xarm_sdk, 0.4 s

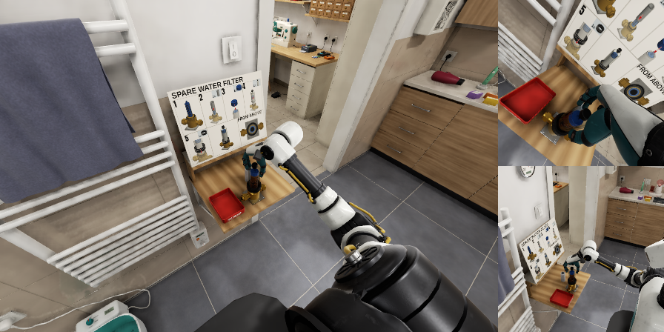R 489 -371 162, -1 3 -100, 98 17 0, 51, tips 15 13 125, 24 79 125, 7 79 125, -10 40 66, -21 39 59. Base. Head -35 43. Camera 69 -51 684, 59 -42 -69, -57 -82 1
arm.set_servo_cartesian([489.1, -371.5, 162.0, 180.0, -1.7, 100.1])
arm.set_gripper_position(452)
arm.move_thumb(15.0, 12.9, 124.7)
arm.move_index(23.5, 78.9, 125.3)
arm.move_middle(6.6, 79.1, 125.3)
arm.move_ring(-10.2, 40.0, 65.8)
arm.move_little(-21.3, 39.2, 59.3)
base.move(0.0, 0.0, 0.0)
head.move(-34.5, 42.7)

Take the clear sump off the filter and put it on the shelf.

arm.set_servo_cartesian([488.9, -372.4, 161.3, 180.2, -0.2, 99.9])
arm.set_gripper_position(241)
arm.move_thumb(15.0, 19.2, 124.7)
arm.move_index(23.5, 70.7, 125.3)
arm.move_middle(6.6, 70.9, 125.3)
arm.move_ring(-10.3, 39.9, 65.8)
arm.move_little(-21.3, 39.3, 59.2)
base.move(0.0, -0.2, 0.0)
